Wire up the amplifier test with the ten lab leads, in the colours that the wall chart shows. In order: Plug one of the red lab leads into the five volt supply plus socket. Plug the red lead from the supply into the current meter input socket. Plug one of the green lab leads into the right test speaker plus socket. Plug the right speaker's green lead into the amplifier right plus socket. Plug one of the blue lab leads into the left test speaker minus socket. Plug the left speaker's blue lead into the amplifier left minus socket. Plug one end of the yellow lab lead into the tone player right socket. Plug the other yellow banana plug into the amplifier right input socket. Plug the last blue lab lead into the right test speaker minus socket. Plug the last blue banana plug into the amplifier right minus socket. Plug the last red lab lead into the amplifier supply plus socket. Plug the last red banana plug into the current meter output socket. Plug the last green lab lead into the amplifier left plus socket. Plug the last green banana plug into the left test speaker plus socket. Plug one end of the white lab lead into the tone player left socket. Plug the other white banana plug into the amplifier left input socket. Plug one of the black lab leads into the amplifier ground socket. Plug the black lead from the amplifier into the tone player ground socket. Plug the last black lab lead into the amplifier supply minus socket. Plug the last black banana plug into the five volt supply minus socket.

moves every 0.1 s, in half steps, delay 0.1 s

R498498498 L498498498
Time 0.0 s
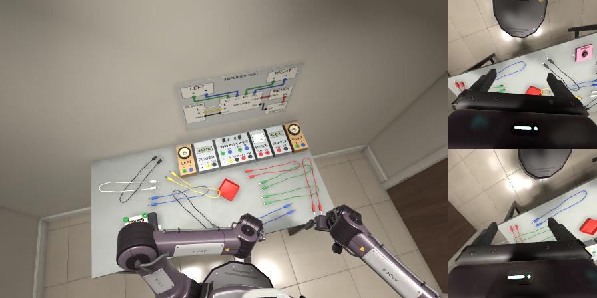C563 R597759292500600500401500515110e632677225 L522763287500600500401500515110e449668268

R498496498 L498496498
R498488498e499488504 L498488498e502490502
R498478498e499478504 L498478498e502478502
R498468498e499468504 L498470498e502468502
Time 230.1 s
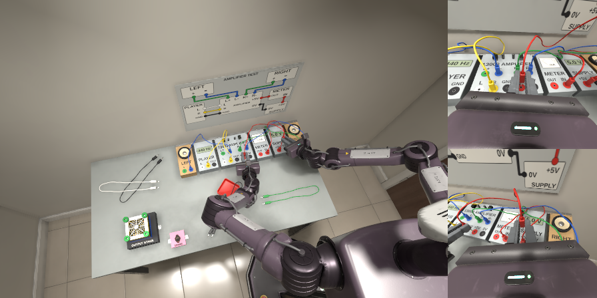C563 R577781407457551575587500550011e672701343 L528798394491537592600500510011e497712298

hold
hold
L502496498
hold
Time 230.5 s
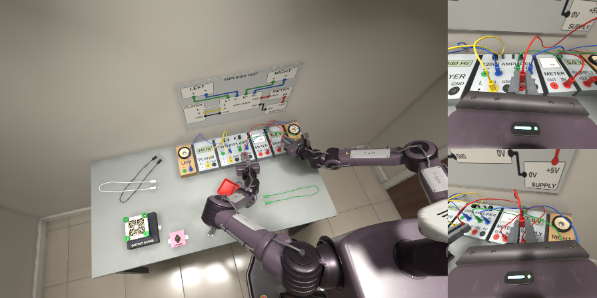C563 R577781407457551575587500550011e672701343 L529798394491537592600500510011e497712298

hold
hold
hold
hold
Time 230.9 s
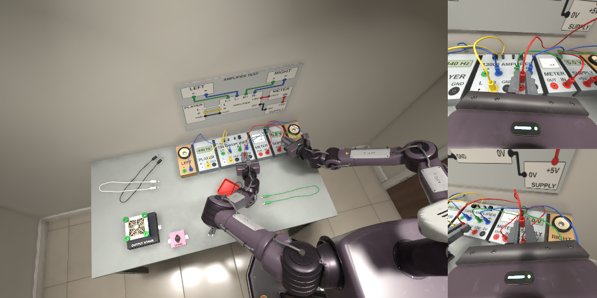C563 R577781407457551575587500550011e672701343 L529797394491537592600500510011e497711298

hold
L502504498
L502510498
L502512498
L500510498
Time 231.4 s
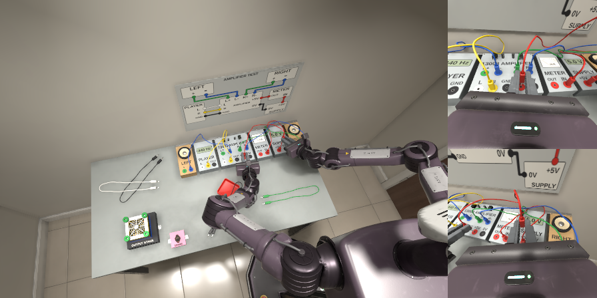C563 R577781407457551575587500550011e672701343 L529799394491537592600500510011e498712298

L500508498
L502508498
L503508496
L503508496
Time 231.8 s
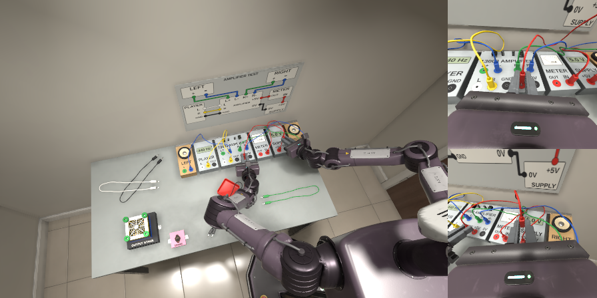C563 R577781407457551575587500550011e672701343 L528801394491537592600500510011e499714298

L503506496
hold
hold
L503512496
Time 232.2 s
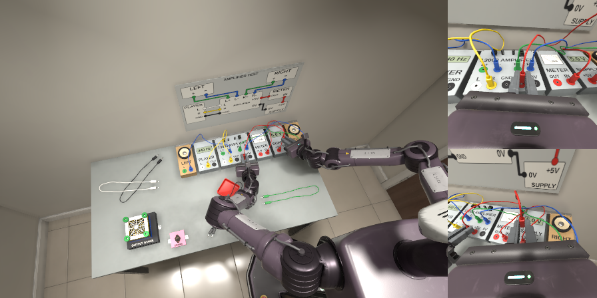C563 R577781407457551575587500550011e672701343 L528802394491536593600500510011e500715298

L503522496
L502524498
L502530498
L502530498
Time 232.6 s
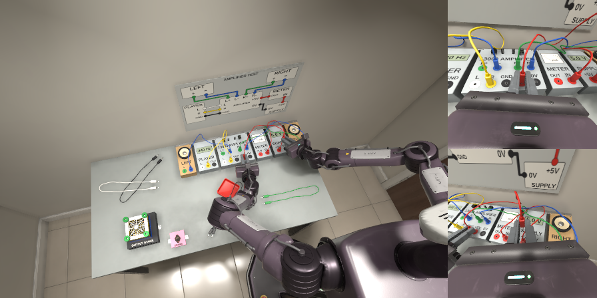C563 R577781406457550575587500550011e672701343 L528804394490535593599500510011e502717299

hold
hold
hold
hold
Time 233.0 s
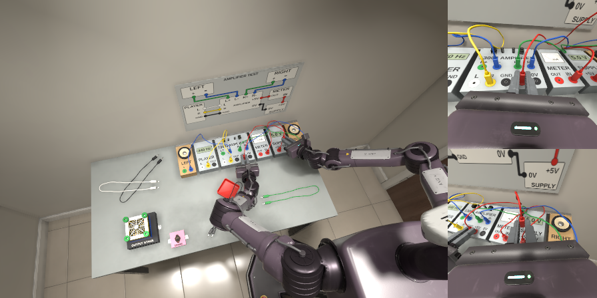C563 R577781406457550575587500550011e671701343 L528805394490534594599500510011e503718299

hold
L502514498
L502504498
L502498498
L502494498
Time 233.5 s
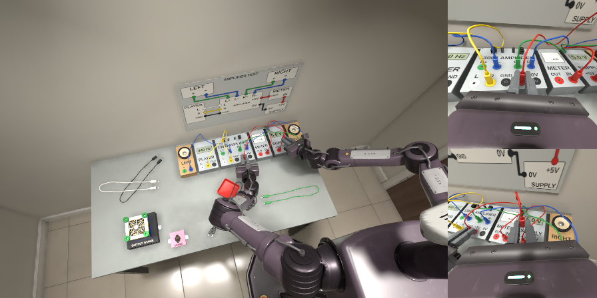C563 R577781407457551575587500550011e671701343 L528805394490535593599500510011e502718299

hold
hold
hold
hold
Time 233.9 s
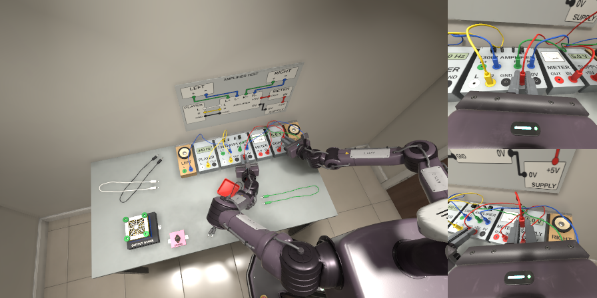C563 R577781407457551575587500550011e672701343 L528805394491537593600500510011e501717298

L502494498500500500516
hold
hold
L503498496498500500500
L503500494
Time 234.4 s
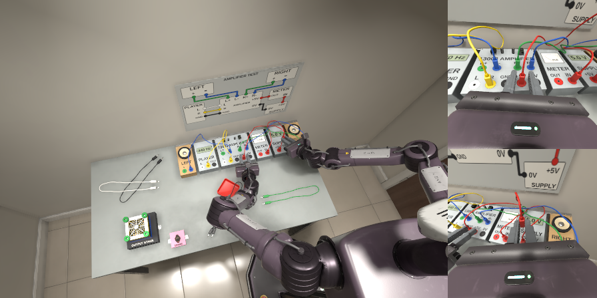C563 R577781407457551575587500550011e672701343 L528804394491536593600500510027e501716298

L502496488
L503494478
L504488462
R499498496 L500482445e474494474
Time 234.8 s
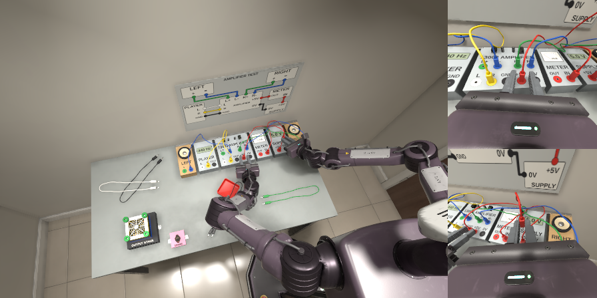C563 R577781407457551575587500550011e672701343 L529803392491537592600500510027e500716298

R487502490 L488470431e460488456
R470506481500502500500 L471458427
R445512461 L442450443e446460441
R425522444500502500500 L419446461e445452433
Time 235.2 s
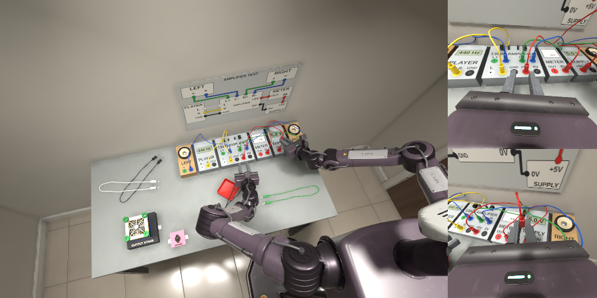C563 R574782405457551575587500550011e669702343 L525797378491537592599500510027e491712289

R423534446 L415446471
R432542457502502500500 L425452473
R452548483 L449464474
R473548504500502500500 L475476478
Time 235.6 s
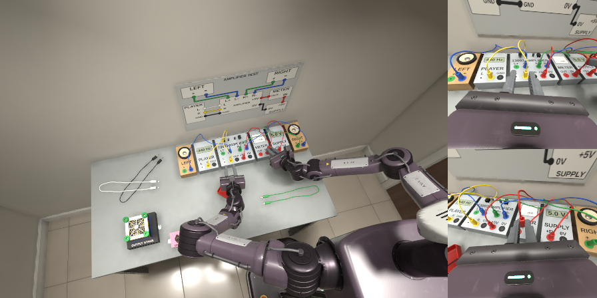C563 R557789395458550576588500548011e654710340 L507786371491537592600500510027e480700275

R488536512 L492486489
R494522511
R499512508 L502498498
R500506502
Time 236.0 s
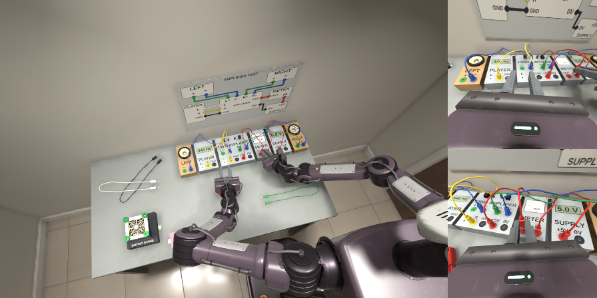C563 R552798397459550576588500547011e645716335 L503783368491537592600500510027e478697270

hold
hold
hold
hold
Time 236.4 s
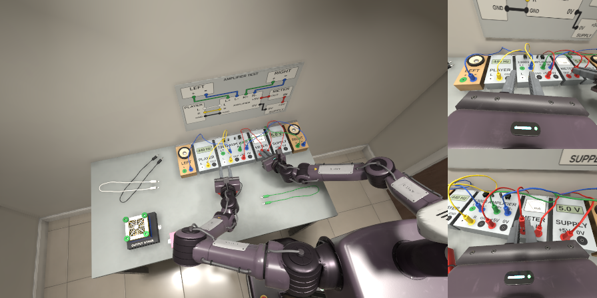C563 R552799397459551576588500548011e644717334 L503783368491537592600500510027e478697270

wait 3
R504498499
hold
hold
R502496498
hold
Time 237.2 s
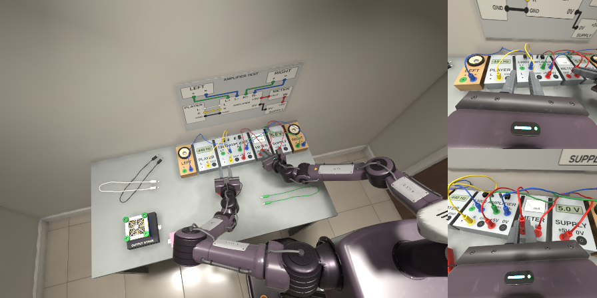C563 R552799398459551576588500548011e644717335 L503783368491537592600500510027e478697270

R502498498
R502504498
R500510498
R500512498
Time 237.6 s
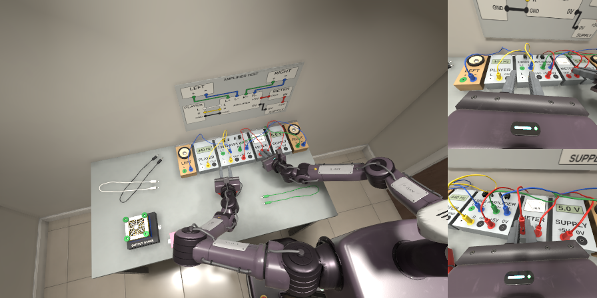C563 R552800398459551576588500547011e644717334 L503783368491537592600500510027e478697270

R503510496
R505508497
R503508496
R502510498
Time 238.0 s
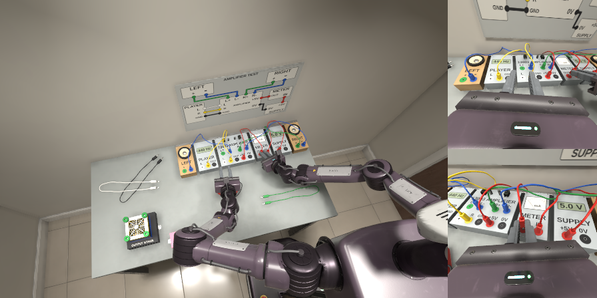C563 R552802398459550576588500548011e643718333 L503783368491537592600500510027e478697270

R502508498
hold
R502504500
hold
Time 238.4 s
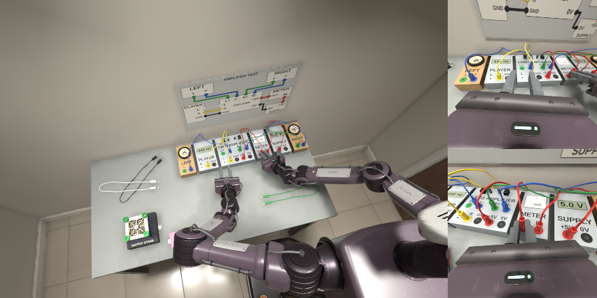C563 R552803398459550576588500547011e641719332 L503783368491537592600500510027e478697270

hold
R502510498
R502520498
R502524498
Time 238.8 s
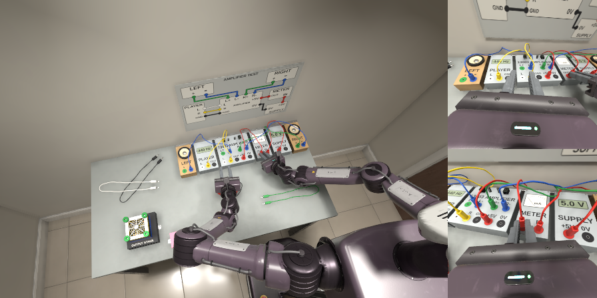C563 R552805398459550576588500547011e641720331 L503783368491537592600500510027e478697270

R502526498
R502526500
hold
hold
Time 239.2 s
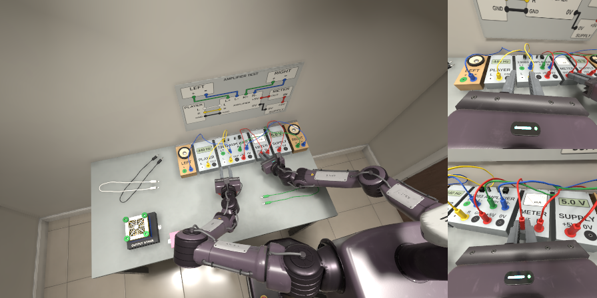C563 R552806398459548577588500547011e639722329 L504783367491537593600500510027e478697271

hold
hold
hold
R502512498
R502504498
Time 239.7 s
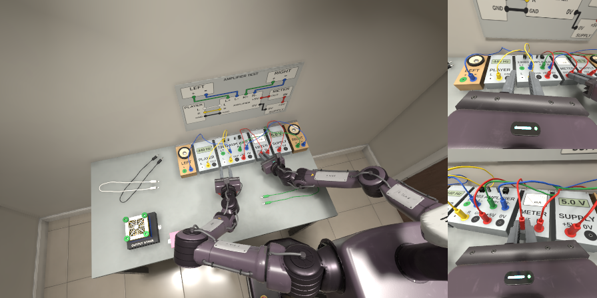C563 R552806398459548577588500547011e639722329 L504783368491537593600500510027e478697271

R502498498
R502494498
R502492498
hold
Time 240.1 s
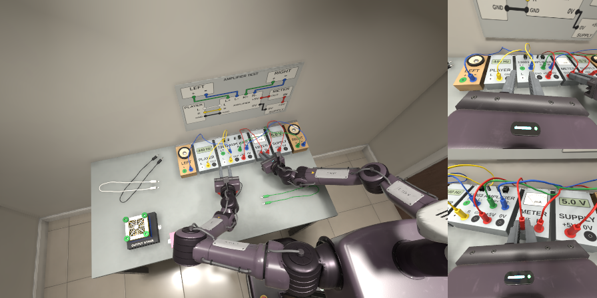C563 R552806398459550576588500548011e641721331 L503783368491537592600500510027e478697270

hold
hold
R502492498500500500516
hold
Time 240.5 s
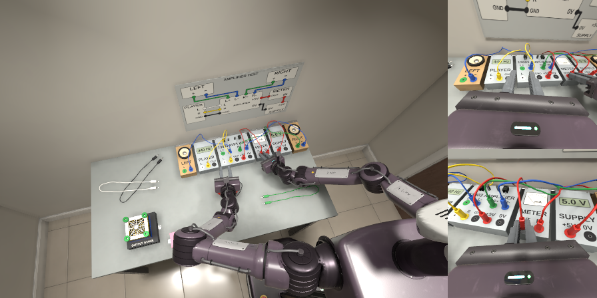C563 R552806398459551576588500548011e641720331 L503783368491537592600500510027e478697270

hold
hold
hold
hold
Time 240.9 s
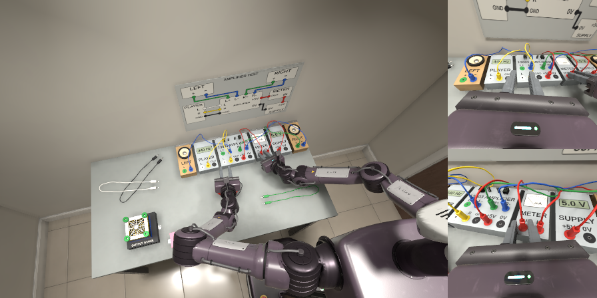C563 R552805398459551576588500548027e641720331 L503783368491537592600500510027e478697270

hold
R505500493 L502502498497502504500
R508496487 L503504496493504509500
R514492476 L501506492483508518500
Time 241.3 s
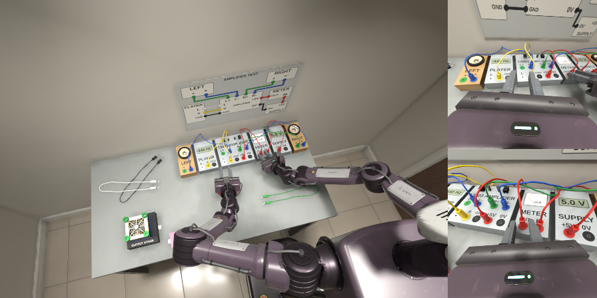C563 R552805397459551576588500548027e641720331 L503784368491538592600502509027e478697270

R520486461500500502500 L502510488474512526500
R527480439495500505500 L503516480466522535500
R531476418486504512500 L504522472457532542500
R527478401465512529500 L503522464453542545500
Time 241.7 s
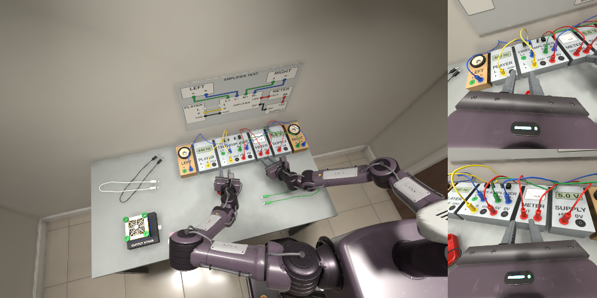C563 R557802387458552574588504547027e649718335 L503787365492555583596525492027e476692268

R520478392443522546500e588518491 L505518456451550545500
R512480395429530552500e585536472 L503514450449550543500
R504486404426534550500e571550456 L503510450448546539500
R499494413423538543500e550556447 L504504448447542532500
